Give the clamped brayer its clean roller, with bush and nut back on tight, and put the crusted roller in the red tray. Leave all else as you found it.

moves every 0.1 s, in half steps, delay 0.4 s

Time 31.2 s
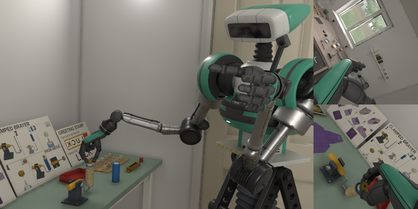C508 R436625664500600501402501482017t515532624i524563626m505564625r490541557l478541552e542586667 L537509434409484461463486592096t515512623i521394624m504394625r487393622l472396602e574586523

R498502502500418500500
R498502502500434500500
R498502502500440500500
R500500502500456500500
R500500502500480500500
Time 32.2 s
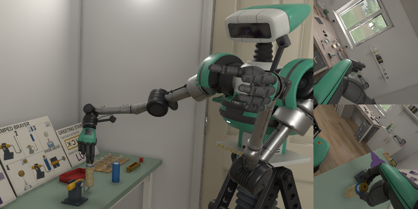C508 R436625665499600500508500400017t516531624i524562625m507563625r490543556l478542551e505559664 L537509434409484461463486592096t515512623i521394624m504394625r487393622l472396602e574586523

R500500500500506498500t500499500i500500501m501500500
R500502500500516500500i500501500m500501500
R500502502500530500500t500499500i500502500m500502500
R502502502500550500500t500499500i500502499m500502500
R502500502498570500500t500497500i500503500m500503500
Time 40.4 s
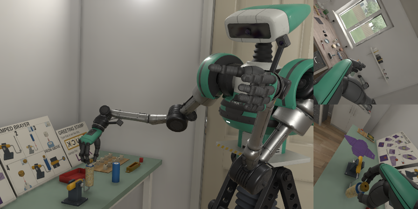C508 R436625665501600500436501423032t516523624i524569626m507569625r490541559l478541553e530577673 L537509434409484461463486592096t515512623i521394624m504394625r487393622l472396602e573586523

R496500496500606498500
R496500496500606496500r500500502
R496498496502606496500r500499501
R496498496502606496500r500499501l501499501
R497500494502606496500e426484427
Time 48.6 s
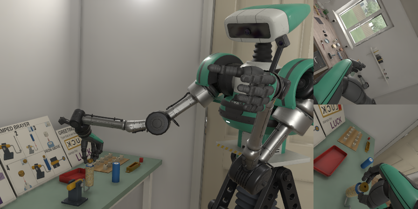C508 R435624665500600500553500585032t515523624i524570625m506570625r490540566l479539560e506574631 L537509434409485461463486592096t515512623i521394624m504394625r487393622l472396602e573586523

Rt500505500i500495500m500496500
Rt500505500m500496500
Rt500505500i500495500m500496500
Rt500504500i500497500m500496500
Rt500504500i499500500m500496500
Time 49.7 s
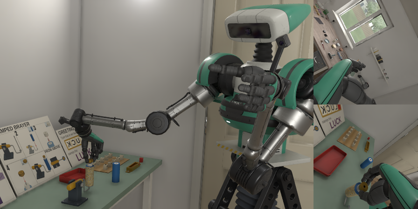C508 R435624665500600500553500585021t515530624i523565625m506565625r490540566l479539560e506573631 L537509434409484461463486592096t515512623i521394624m504394625r487393622l472396602e574586523

R502500500502406502500t501511497l501501498e584578528
R504500500502392502500t501512496i499494498m500493497r500500497l500500498
R502500500500388502500t500514496i499493498l500500498
R502500500500388502500t500515495m500493497r500500497l500500498
R502500500502388502500i499492498l500501498e581526578
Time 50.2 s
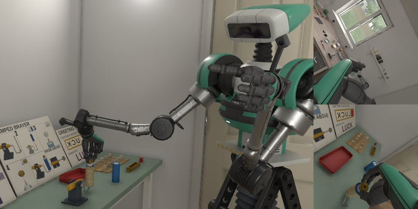C508 R435624665500600499528501596018t516531624i523563625m506565625r491540562l479539555e511578631 L537509434409484461463486592096t515512623i521394624m504394625r487393622l472396602e574586523

R504500502502388504500r499501498
R504500502500388504500t499514496
R502502504500390502500
R502502504500390502500r500501499l500501499
R502502504500390502500
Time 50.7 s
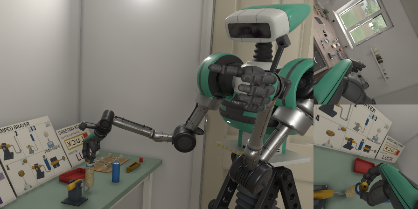C508 R435624664501600501430500572017t516532624i524563625m505564625r491540558l479540552e534592647 L537509434409484461463486592096t515512623i521394624m504394625r487393622l472396602e574586523

R502502504498388502500
R500502504498388502500m501492497r500502499e452450540
R500502504498390502500
R498504502500388502500
R498504500500394502500
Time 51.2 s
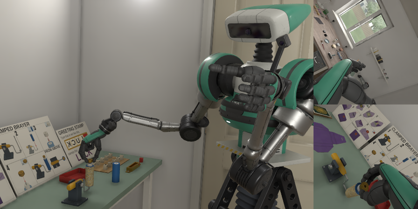C508 R436624664501600501403501475017t515532624i524563625m505565625r490541557l478541551e542585669 L537509434409484461463486592096t515512623i521394624m504394625r487393622l472396602e574586523

R498502500500414502500
R496500502500432500500
R496500500500438500500
R496498500500452500500
R496498500500476500500
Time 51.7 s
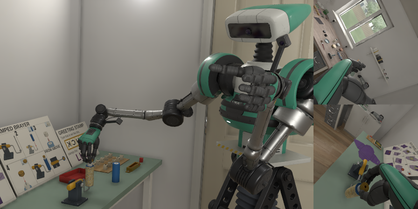C508 R436624665500600501469501405017t516531624i524562625m507564624r490543556l478541551e523571673 L537509434409484461463486592096t515512623i521394624m504394625r487393622l472396602e574586523

hold
Rt497515495i499494498m499494498
hold
Rt498508498i499496499m500496499
R498500498500506498500t500501500i500499500m501499500
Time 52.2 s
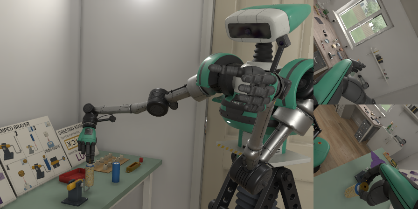C508 R436624665500600500509500400017t517531624i524562625m507564624r490543556l478541551e505558664 L537509434409484461463486592096t515512623i521394624m504394625r487393622l472396602e573586523

R498500498500514498500t500499500i500501500m501501500
R498500500498528500500t500498500i500502500
R500502498498548500500t500498500i500502500m500502500e559552532
R502502500498570498500t500498500i500503500m500503500e584568530
R504500502498588498500t499496500i500506500m500505500r500498502l500499502
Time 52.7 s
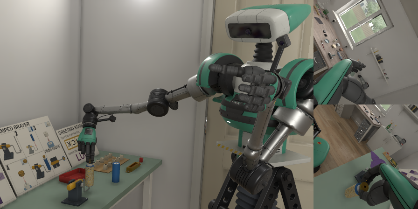C508 R436624665500600500507500400018t517531624i524563625m507564625r490543556l478541551e506559664 L537509434409484461463486592096t515512623i521394624m504394625r487393622l472396602e574586523

R506500503498600500500t499496499m500503500r500498506l500498505
R504498502500606500500t498497500r500500505l500499504e598560505
R502498500498606500500m499501501r500499503
R500500500498606500500t499500500r500500502l500500502
R500500498500604498500r500500502e542546456
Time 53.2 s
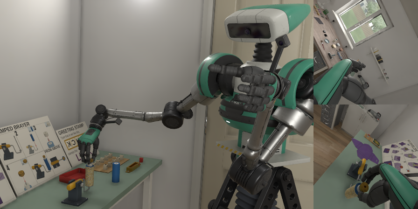C508 R435625665501600500449501414029t517525625i524568625m507569625r490542557l478541552e523573672 L537509434409484461463486592096t515512623i521394624m504394625r487393622l472396602e574586523

R498500496500604498500r500500502
R496500496500606498500r500500502l501500502
R496498496500606498500r500500502
R496498496502606496500r500500502
R496500496502606496500l500500501
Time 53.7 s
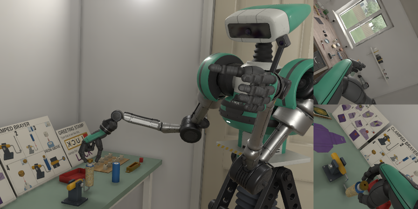C508 R436625665500600499400500496033t515523624i524570625m506570626r490541563l478540557e543586668 L537509434409484461463486592096t515512623i521394624m504394625r487393622l472396602e574586523

R497500494500604496500r500499501
R496498496500604496500l500499501
R494498495503606494500e411456442
R494496495501606494500
R496494500500606496500
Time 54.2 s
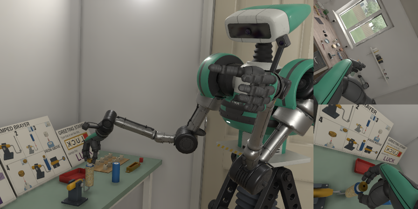C508 R436624665499600499443500582033t515523624i524571625m506570626r490541565l479540559e536593646 L537509434409484461463486592096t515512623i521394624m504394625r487393622l472396602e573586523

R498496498500596496500
R498496496500556496500
R500496496500518498500
R502496500
hold
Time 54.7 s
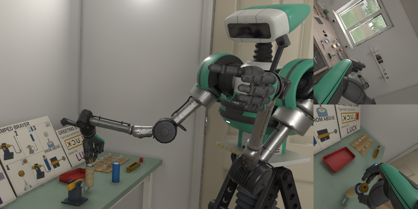C508 R435624666499600499537501593033t515523624i524571625m506570626r490540566l479539559e514581631 L537509434409484461463486592096t515512623i521394624m504394625r487393622l472396602e573586523

hold
Ri500499500m500499500
Rt500504500i500495500m500494500
hold
Rt500504500i500494500m500494499
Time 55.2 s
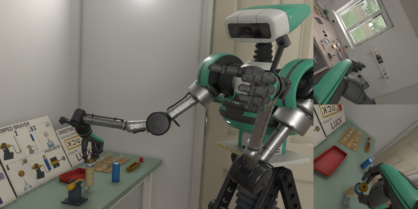C508 R435624665500600500552500585033t515523624i524571625m506570626r490540566l479539559e507574630 L537509434409484461463486592096t515512623i521394624m504394625r487393622l472396602e573586523

Rt500504500i500494500m500494499
Ri500494500m500499500
Rt500504500i499499500
Rt500504499i499497499m500497499
Rt501510497i499494498m500494497r500501498l500501498
Rt501511497i499493498m500493497r500500497l501500497
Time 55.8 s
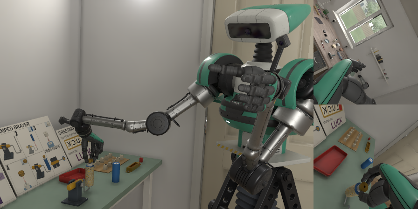C508 R435624665500600500552500586022t515528624i524564626m506564625r490540566l479539559e507574630 L537509434409484461463486592096t515512623i521394624m504394625r487393622l472396602e573586523

Ri499493498l501501497
R500500500500472500500i499492498m500493498r500500497l501501497
R500500500500426500500t500511497r500500497
R502500498502398502500l500500498
R502500498502390502500t501514496m500492497r500500497l500500498
R502500498502388502500t501515495i498491497m500491496l500500498e593552561
R502502500500388502500t501516495r500501497l500501498
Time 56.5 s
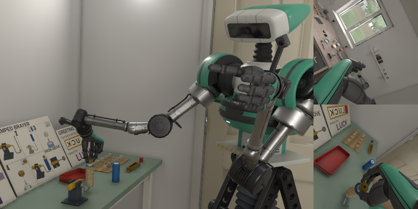C508 R435624665500600499538500593018t515529624i524562626m506563625r490540562l479540556e509576630 L537509434409484461463486592096t515512623i521394624m504394625r487393622l472396602e573586523

R502500500500388502500l500501498
R504500500500388504500
R504502500500388504500r499501499l500501499
R504502502500390502500
R504502502500390502500
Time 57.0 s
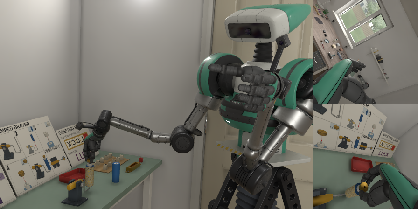C508 R435624665501600500440500580018t516530624i524562626m507563625r491541558l479541553e532592642 L537509434409484461463486592096t515512623i521394624m504394625r487393622l472396602e574586523

R504502502500390502500r500501499
R502502504498390502500
R502502504498388502500e443450535
R502502502500388502500
R500504500500388502500
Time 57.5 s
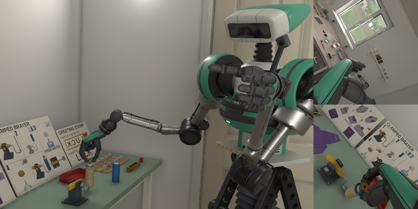C508 R435624664501600501401501487018t516530624i524562626m507563625r490542557l478542551e542588665 L537509434409484461463486592096t515512623i521394624m504394625r487393622l472396602e574586523

R498502502500400500500
R498500502500422500500
R498500502500436500500
R496500502500442500500
R498500502500462500500
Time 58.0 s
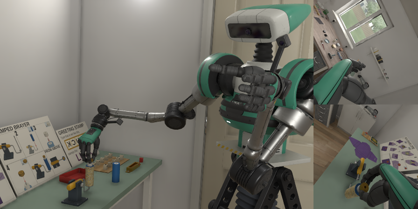C508 R435624664500600501461501408017t516530624i524561625m507562625r490542556l478542551e525574673 L537509434409484461463486592096t515512623i521394624m504394625r487393622l472396602e574586523

hold
hold
hold
R498500502500502500500t498513496i499494498m499494498
R498500502500508500500t499505499i500498499m500497499
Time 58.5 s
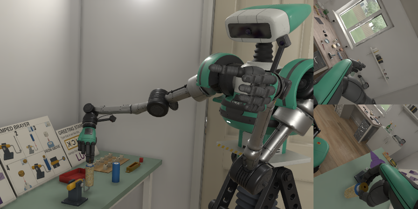C508 R436624665500600500508500400017t518530624i524561625m507562625r490542556l478542551e506559664 L537509434409484461463486592096t515512623i521394624m504394625r487393622l472396602e573586523

R498500502500522498500t500499500i500501500m500501500
R500502502500538498500
R500504502500562500500t500498500i499502500m500502500
R502502502498580500500t500498500i500502500m500502500
R506498503496592500500t500495500i500506500m500506500r500500501l500500501
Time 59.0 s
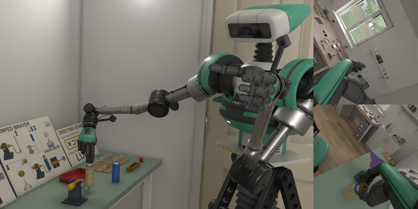C508 R435624665500600500504500400018t517529624i525562625m507563625r490542556l478542551e506560664 L537509434409484461463486592096t515512623i521394624m504394625r487393622l472396602e574586523

R504498502498600500500t499495500i500507500r500499502l501498503e597556517
R502498502498604498500t498497500i499506500r500498506l501497504
R502498500498606498500i499502500r500499504l501497504
R500500498500606500500l500499505e553546471
R498500496500604500500r500500502
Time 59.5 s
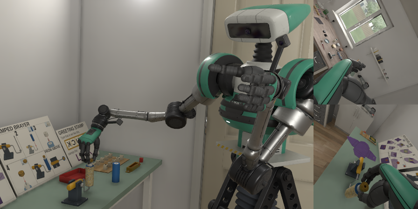C508 R435625665500600500441501419028t517525624i524567626m507568625r490542557l478542552e526573674 L537509434409484461463486592096t515512623i521394624m504394625r487393622l472396602e573586523

R498498496500604498500
R498498496500604498500r500500502
R496500496500604498500r500500502l500500501
R496500496500606496500r500500502
R496500496500606496500r500500502
